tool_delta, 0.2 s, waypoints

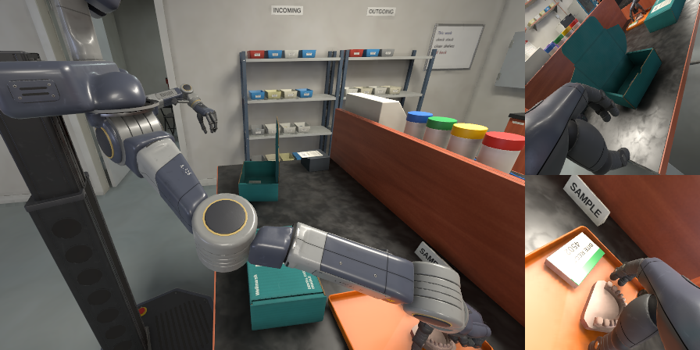R 337 495 282, 4 100 1, 92 -4 38, 90, tips 15 -6 124, 24 100 125, 6 99 126, -10 40 66, -21 39 59. L -273 313 1164, 20 97 -16, -76 26 60, 46, tips 15 -16 124, 24 -77 126, 6 -77 125, -10 -41 66, -21 -39 59. Base. Camera 1337, -1 44 90, 100 2 0

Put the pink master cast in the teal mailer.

R500500500500500500491t500506500i500495500m500497499r500500500l500500500 L500500500t500499500i500501500m500500500r500500499l500500500
